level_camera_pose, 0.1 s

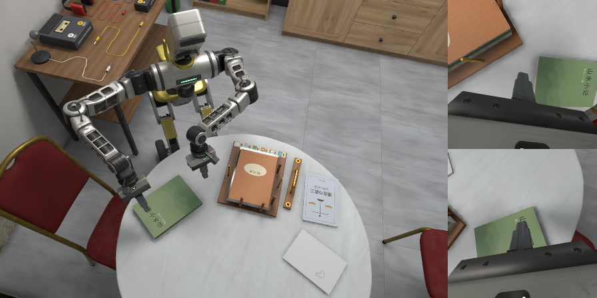R -252 1146 416, 41 75 -51, -83 8 -55, 0. L -32 1151 565, 14 94 -31, -84 -5 -54, 0. Base. Camera 1269, 3 86 51, 100 -4 0
R437786354541575449417508445000 L492788391514594469416495446000 B500500500

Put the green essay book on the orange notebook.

R428794348546572448421506439000 L483795391517594470421495439000
